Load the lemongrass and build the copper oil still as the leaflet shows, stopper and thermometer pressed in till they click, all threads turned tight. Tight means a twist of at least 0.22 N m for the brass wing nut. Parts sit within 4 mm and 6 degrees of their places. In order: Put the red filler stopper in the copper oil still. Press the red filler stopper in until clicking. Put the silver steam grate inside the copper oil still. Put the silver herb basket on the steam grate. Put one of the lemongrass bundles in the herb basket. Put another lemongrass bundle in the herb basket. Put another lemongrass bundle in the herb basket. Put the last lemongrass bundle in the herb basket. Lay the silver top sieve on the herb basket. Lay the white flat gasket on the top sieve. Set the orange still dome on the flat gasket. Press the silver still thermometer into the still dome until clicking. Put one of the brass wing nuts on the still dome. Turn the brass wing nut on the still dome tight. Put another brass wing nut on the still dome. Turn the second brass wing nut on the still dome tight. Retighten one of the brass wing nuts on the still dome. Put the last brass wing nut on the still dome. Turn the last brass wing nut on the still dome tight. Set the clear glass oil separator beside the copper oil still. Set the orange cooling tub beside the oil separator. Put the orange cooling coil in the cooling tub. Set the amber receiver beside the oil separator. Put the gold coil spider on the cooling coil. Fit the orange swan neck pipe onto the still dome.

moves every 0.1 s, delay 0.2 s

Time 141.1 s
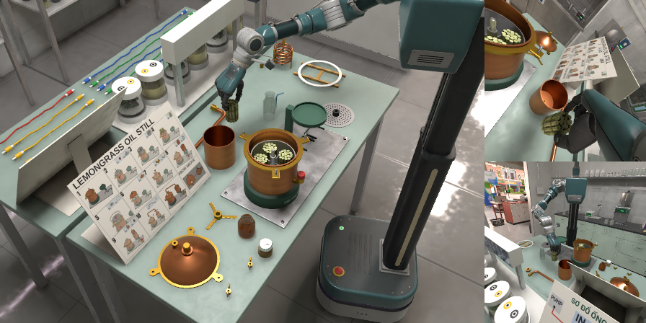C547 R487762569498599510430506429026t515518624i515574625m506545563r490543556l478542551e575714622

R518460467500512500500
R521468461500512500500
R523477456500512499500
R524486453500512499500
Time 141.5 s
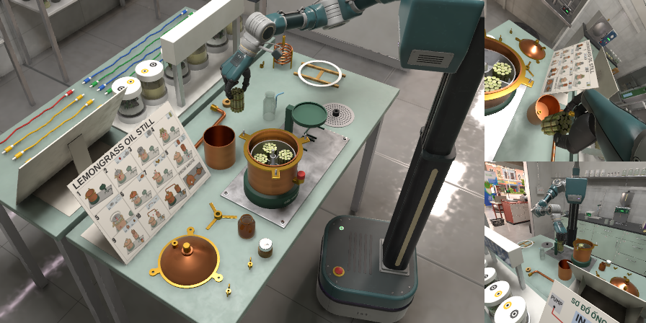C547 R493744557499599510419505442026t515518624i515574625m506545563r490543556l478542551e572714618

R525493451501511500500
R526498451501511500500
R527501451500511500500
R527504451500510500500
